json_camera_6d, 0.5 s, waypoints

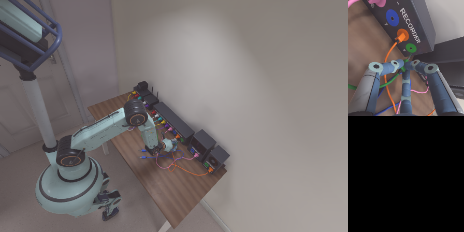R 10 210 1223, 60 2 80, 79 19 -59, 6, tips 0 -14 145, 4 2 142, -12 7 145. Base. Camera 1889, 18 -67 -72
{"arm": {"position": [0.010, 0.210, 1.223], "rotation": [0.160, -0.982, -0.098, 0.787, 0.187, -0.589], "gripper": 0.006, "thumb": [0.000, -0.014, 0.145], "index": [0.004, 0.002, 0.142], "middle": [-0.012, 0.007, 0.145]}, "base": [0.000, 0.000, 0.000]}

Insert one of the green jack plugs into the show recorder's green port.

{"arm": {"position": [0.017, 0.212, 1.235], "rotation": [0.107, -0.988, -0.113, 0.823, 0.152, -0.548], "gripper": 0.000, "thumb": [-0.001, 0.001, 0.137], "index": [0.007, 0.002, 0.144], "middle": [0.003, -0.010, 0.133]}, "base": [0.000, 0.000, 0.000]}
